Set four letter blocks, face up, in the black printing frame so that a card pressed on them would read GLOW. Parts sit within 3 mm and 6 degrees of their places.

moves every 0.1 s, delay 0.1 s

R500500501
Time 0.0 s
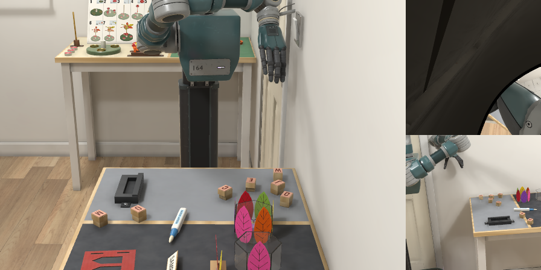C520 R552599651501600500508500400096t515488623i521606624m504606625r487607622l472604602e477546637

hold
Ri501500500r500489501l500498501
Ri502500500m501500500r500458494l502476507
Rm502500500r502437467l506446496
Rm502500500r503451448l507440468
Ri501500500l505464455
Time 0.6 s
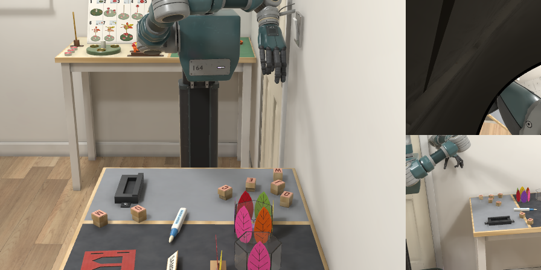C520 R552600651501600500508500400096t515488623i523605624m505606625r489548601l476560605e477546637

Rl501491466
Rl500501485
Ri500498501r500501495l500501494
R498503498500500499500t500506501i500491501m500494500e496497501
R495508493500501498500t500511501i500486501m500488500e489493501
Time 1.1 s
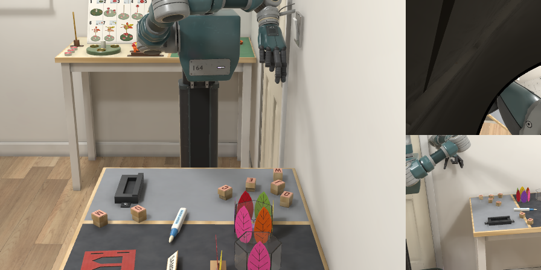C520 R552600651501600500509500400096t515488623i524604625m506606625r490540568l479539560e477546637

R489516484500503496500t500512501i500488500m500488500e480499496
R484525475500505494500t500513500i500490500m500488500e472512488
R480531468501505492500t500512500i500489500m500488500e467522485
R478533466501505491500t500513500i500489500m500488500e461530483
R479531469500505492500t500502500i500501500m500496500e464534485
